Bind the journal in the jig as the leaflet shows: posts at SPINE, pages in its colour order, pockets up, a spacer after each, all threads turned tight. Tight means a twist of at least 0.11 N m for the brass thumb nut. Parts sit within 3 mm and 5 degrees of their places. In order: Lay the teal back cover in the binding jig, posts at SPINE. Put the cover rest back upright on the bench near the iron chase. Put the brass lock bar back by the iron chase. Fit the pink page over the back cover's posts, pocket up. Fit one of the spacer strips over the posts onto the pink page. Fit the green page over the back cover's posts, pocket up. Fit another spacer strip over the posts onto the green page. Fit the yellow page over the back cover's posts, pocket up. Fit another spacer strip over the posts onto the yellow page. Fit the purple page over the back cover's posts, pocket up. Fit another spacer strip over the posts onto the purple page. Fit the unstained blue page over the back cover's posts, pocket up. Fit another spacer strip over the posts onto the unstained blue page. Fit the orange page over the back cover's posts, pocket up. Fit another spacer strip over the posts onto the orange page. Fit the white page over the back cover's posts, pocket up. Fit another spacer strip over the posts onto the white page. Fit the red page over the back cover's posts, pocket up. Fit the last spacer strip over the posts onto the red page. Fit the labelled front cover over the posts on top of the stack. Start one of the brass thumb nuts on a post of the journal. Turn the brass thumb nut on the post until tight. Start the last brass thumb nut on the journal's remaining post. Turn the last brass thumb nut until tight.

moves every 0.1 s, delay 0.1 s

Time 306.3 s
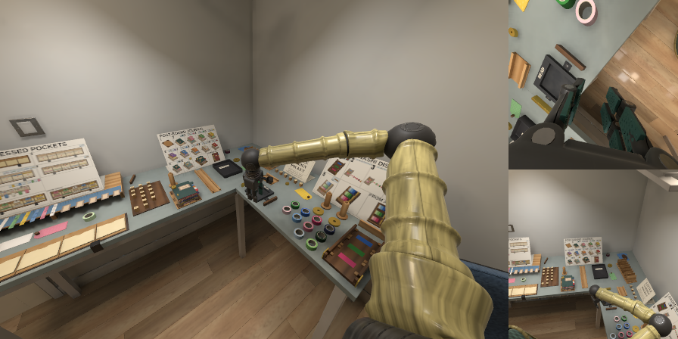C530 R505628419507596527451527417040e612545366 E471530

R542497550496490498500
R542497550496490498500
R542497550495489499500e510509496
R542498550495489499500e506510499
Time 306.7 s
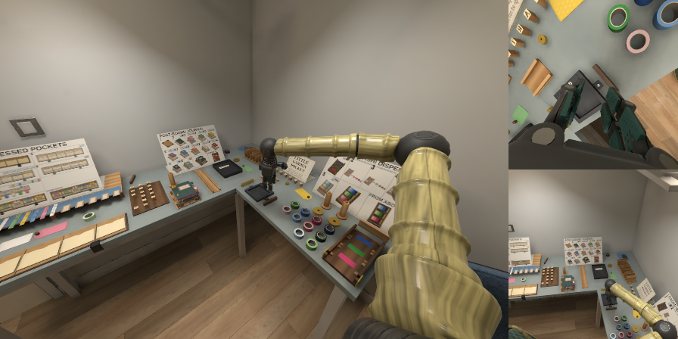C530 R523627441505598520466520408040e619550363 E471530

R542500550494490499500e500508502
R542502549493489500500e494506506
R541505548492488501500e489506509
R540509547492488501500e483508513
